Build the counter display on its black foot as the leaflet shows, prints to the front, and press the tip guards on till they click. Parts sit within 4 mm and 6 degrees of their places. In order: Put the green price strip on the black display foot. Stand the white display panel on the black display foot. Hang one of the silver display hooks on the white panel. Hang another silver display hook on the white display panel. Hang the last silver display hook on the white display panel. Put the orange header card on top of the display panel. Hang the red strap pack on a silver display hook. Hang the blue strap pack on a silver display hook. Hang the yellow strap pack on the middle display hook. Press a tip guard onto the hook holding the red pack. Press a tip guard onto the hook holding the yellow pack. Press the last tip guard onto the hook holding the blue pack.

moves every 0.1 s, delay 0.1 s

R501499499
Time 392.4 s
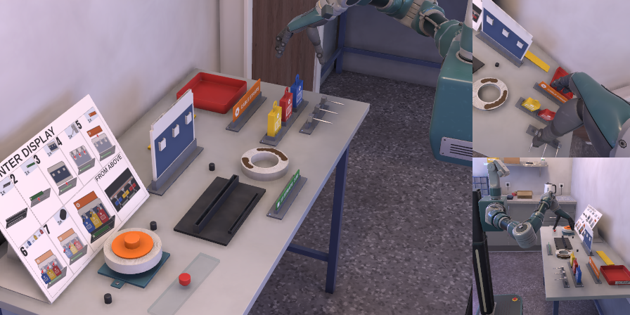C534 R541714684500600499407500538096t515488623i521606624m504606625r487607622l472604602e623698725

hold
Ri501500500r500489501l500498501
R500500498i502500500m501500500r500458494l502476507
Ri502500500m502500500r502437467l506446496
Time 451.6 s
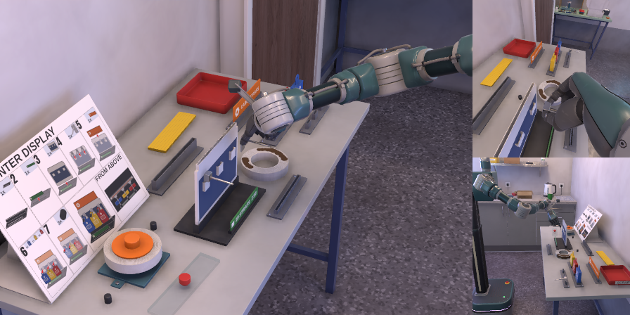C534 R504736616455585527546497589004t516533624i516559625m506545562r490543556l478542551e585694620

R478502483
R485504494
R492505499
R497503500
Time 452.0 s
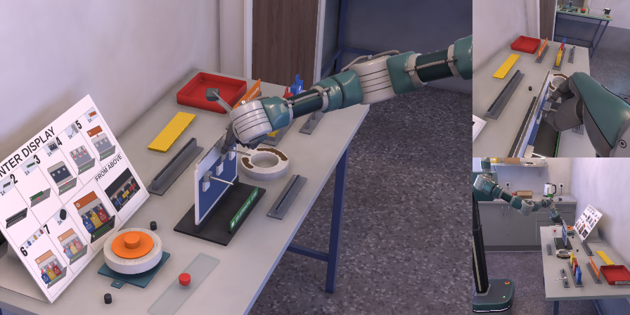C534 R494736608455585526546497589004t516533624i516559625m506545562r490543556l478542551e577693610

hold
hold
R501500499500501500500
hold
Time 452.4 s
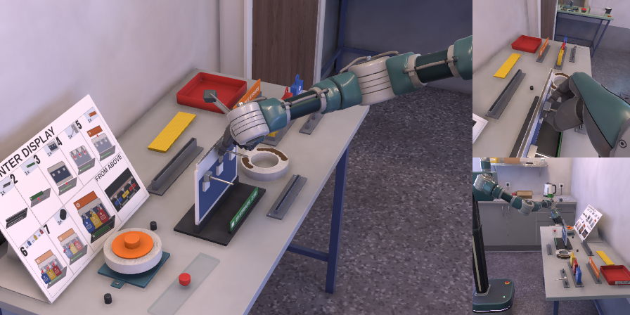C534 R493737608455585526546497589004t516533624i516559625m506545562r490543556l478542551e576693609

hold
R500499498
R499500499
R499501499501499500500
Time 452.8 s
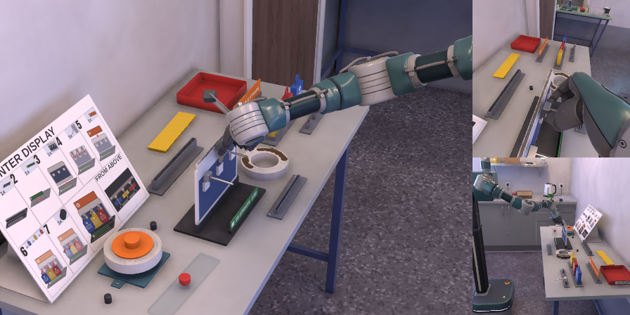C534 R493737608455585527547497588004t516533624i516559625m506545562r490543556l478542551e576693609

R499502499
R499503499500499500500
R499504500
R499506500
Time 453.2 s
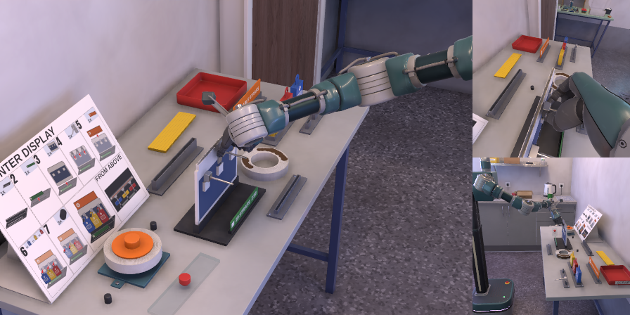C534 R492738608455585526546497589004t516533624i516559625m506545562r490543556l478542551e576693608

R500508499
R500509498
R501510499
R501508499
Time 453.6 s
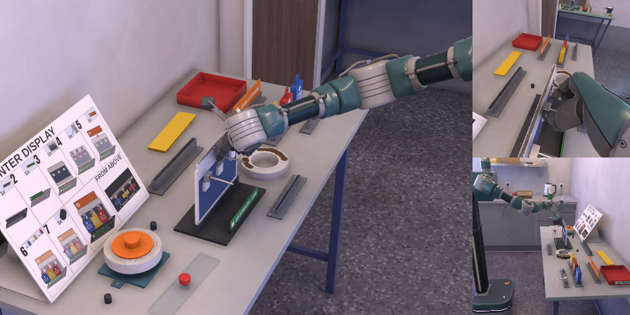C534 R492742608455585526546497589004t516533624i516559625m506545562r490543556l478542551e576695607

R501506499
hold
hold
hold
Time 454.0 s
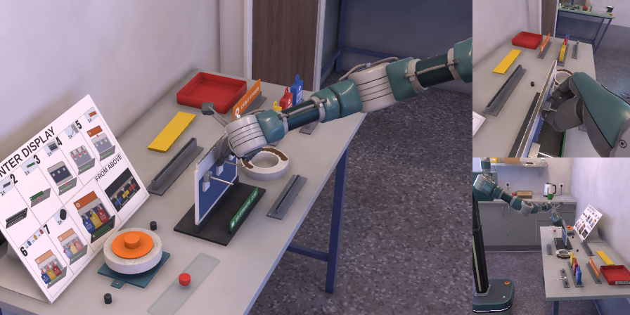C534 R492745609455585526546497589004t516533624i516559625m506545562r490543556l478542551e577696606

Rt503520493i503481493
Rt500501500i500499500
Rt500499500i500501500
Rt500498500i500501500
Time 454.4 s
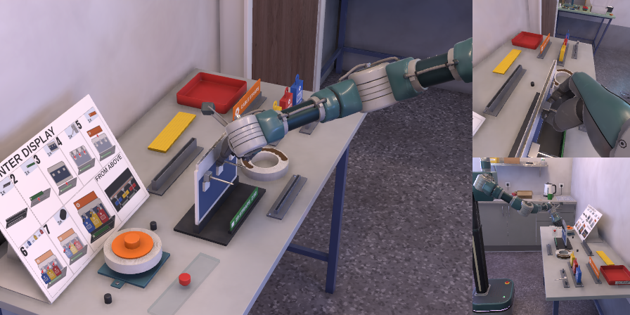C534 R492745609455585526546497589006t516531624i516560626m506545562r490543556l478542551e576696606

Rt500499499i500501499
Rt500498499i500502499
Rt500496500i500505500m500499504r500498503l501498502
Rr500497504l500499502
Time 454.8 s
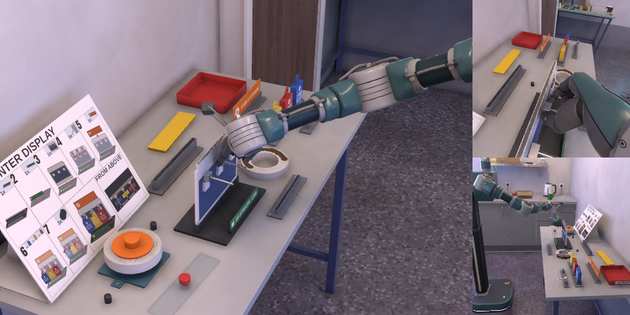C534 R492745609455585526546497589010t515529623i516563625m506545563r490543556l478542551e577696606

Rt500498501m500499508r500498507l500499504
Rl500499503
Ri499500500r500499503l501498504
Rm500500502r500500502l501499503
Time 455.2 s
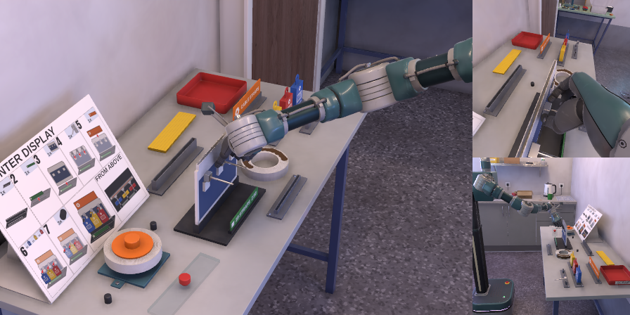C534 R492745609455585526546497589014t515526624i516567626m506543571r490540563l478540555e577696606

Rm500500502r500500502l501499503
R501498498t500495500i500505500m500500502r500500502
R502494497t500494500i500506500m500500502l500500502
R506488498r500500501
R511481499e504494513
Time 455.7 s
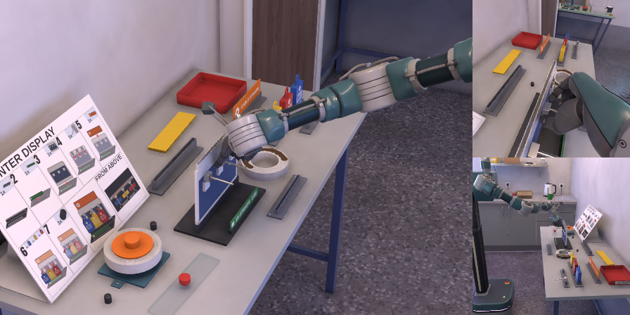C534 R492744608455585526546497589020t515522625i515571626m506543573r490540566l479539559e577696607

R518481507501500500500i500501500e510494521
R525486519e519497529
R530494531e527500534
R532499539500499500500e533501536
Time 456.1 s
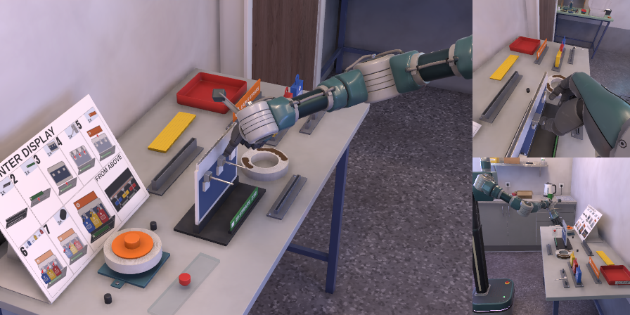C534 R499737612455585527546497589023t515520624i515573626m506543574r490540566l478539560e581694616

R533502543e537500535
R534503544501500501500e539497533
R534503544e540495531
R534503543e540494528
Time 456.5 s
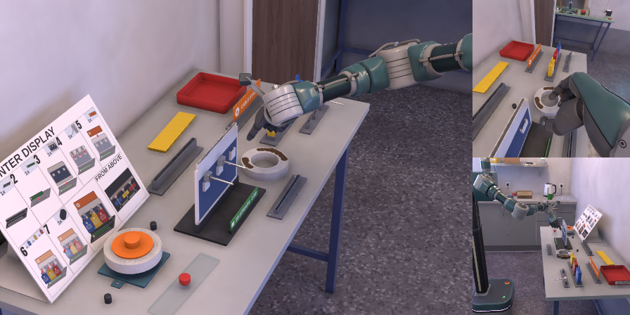C534 R513737631454585527545497589023t515520624i515573626m506543574r490540566l478539560e597694631

R533504544e540492525
R531505545501499500500e540490522
R528506546e537489519
R526509547e534490515
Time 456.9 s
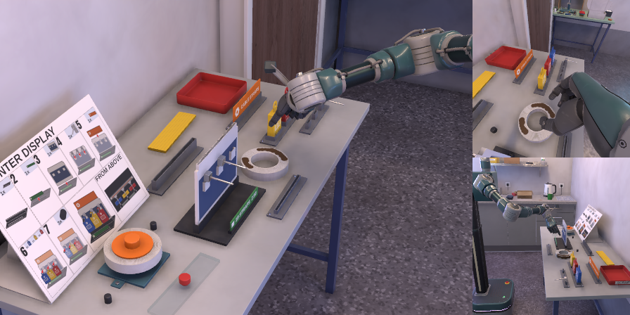C534 R527739650453584527545496589023t515520624i515573626m506543574r490540566l478539560e615690642

R524510549e530491512
R523510549e527490510
R523510549
R522510549501500501500
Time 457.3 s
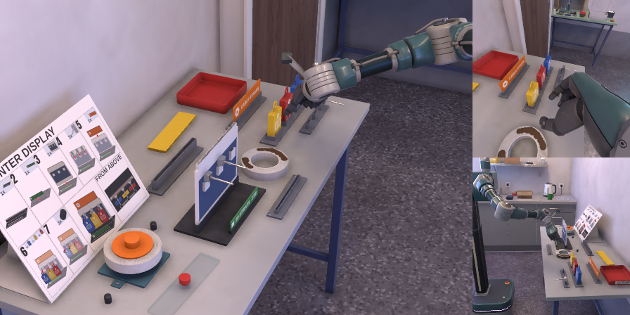C534 R536743669453584527544496589023t515520624i515573626m506543574r490540566l478539560e628686647

R522511549
R523511549
R523510549e511493503
R523510549e506493503
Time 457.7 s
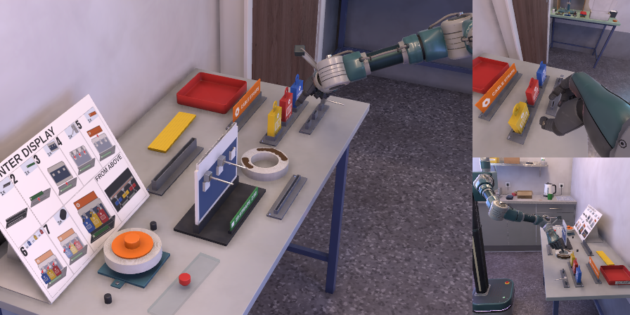C534 R546749693453584527544496590023t515520624i515573626m506543574r490540566l478539560e636684649

R522510549
R523510549
R524511547
R526512544
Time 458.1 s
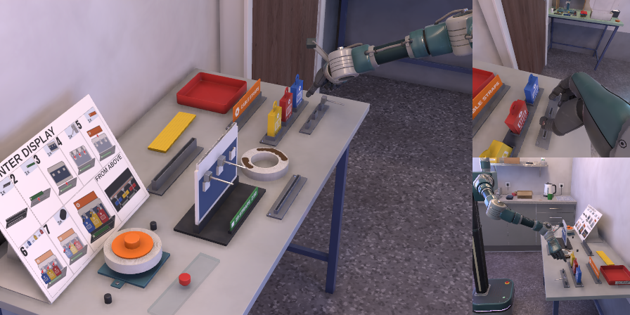C534 R556754715453584527544496590023t515520624i515573626m506543574r490540566l478539560e638682650

R524515536501499500500
R520518525
R513519513
R506516504
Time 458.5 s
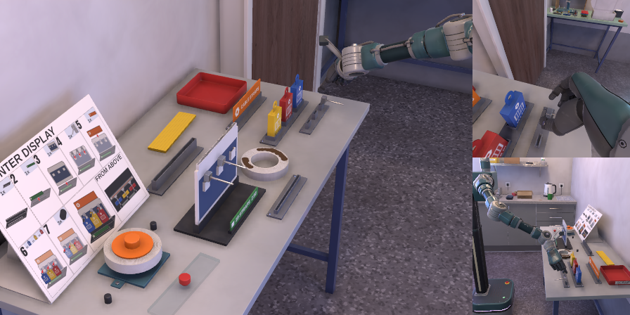C534 R565761732452584527543495590023t515520624i515573626m506543574r490540566l478539560e636685649

R502509500
R500503498
hold
hold
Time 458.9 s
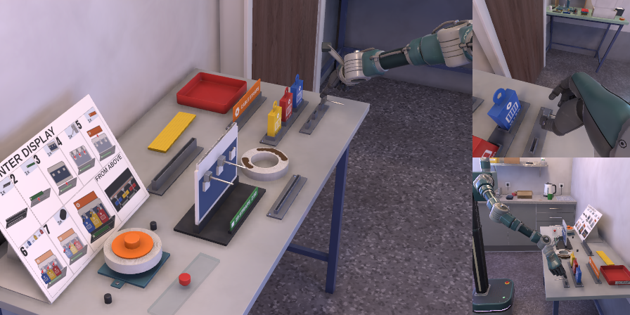C534 R567766734452583528543495590023t515520624i515573626m506543574r490540566l478539560e634688647

hold
R501502498t500506500i500494500
R501506498
R501511498500501501500t500505500i500494500
R500513498t500505500i500494500
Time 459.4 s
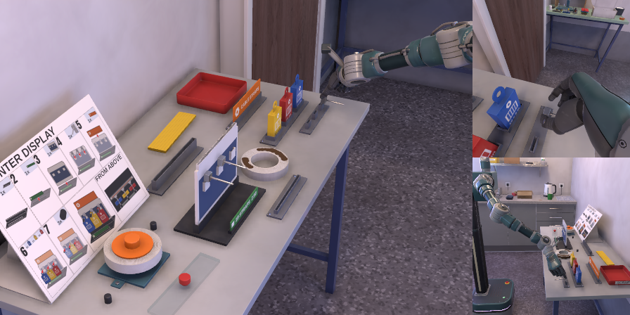C534 R567767733452584528543495590019t515523625i515570626m506543574r490540566l478539560e633689647

R501512498t500504500i500494500
R501508498t500504500i501494500
Rt500504500i501493500
Rt500504500i501493500
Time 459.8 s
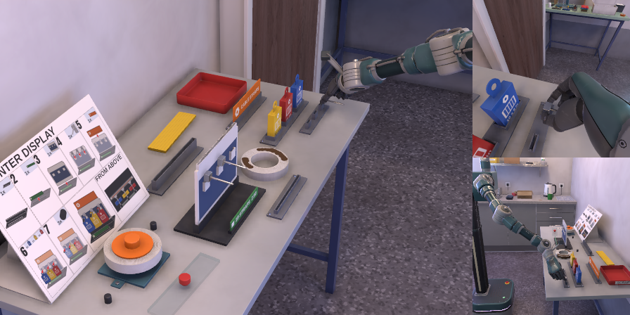C534 R567773733452583528544496590008t515529625i516562626m507543574r490540566l478539560e629693645

Rt500507498i501492497
Rt502521492i504479490m500501498r500500498l501500498
Rt504534484i506468482m500500497r500500497
Rt504538481i505465479m500500497r500500497l501500497
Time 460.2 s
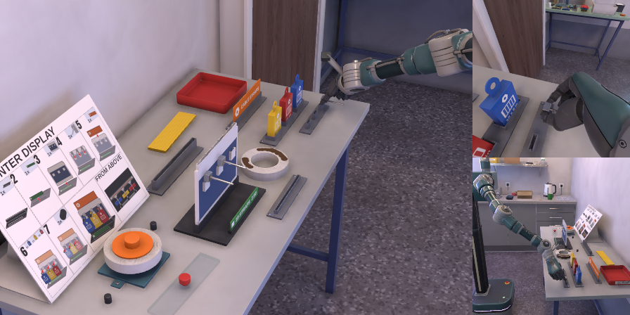C534 R567773733452583528544496590005t516531624i518559626m506543573r490540566l479539559e628693644

Rm500500497r500500497
Rt505537482i506465480m500500497r500500497l501500497
R502494498m500500497r500500497
R502490497m500500497r500500497l500500498e503493504
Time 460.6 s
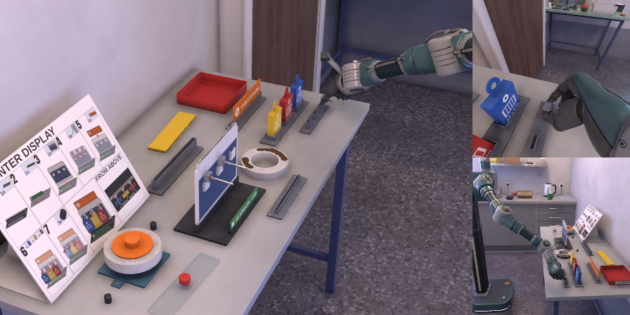C534 R567773734452583528544496590004t515532624i517558625m507544569r490540562l479539556e628693644

R502485497m500500497r500501497l500500498e506490506
R501482498e507490506
R501484498t506537481m500500497r500501498l500501498
R500488498
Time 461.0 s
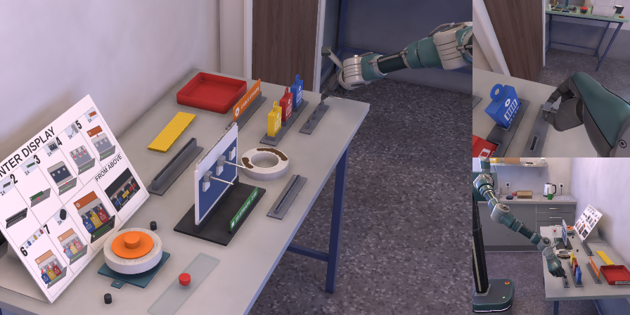C534 R567768733452583528544495589004t515532624i516558625m507544566r490540558l479539553e632689647

R500493498
Rm500501499r500501499l500501499
hold
hold
R498497492t506536482r499501499l500501499
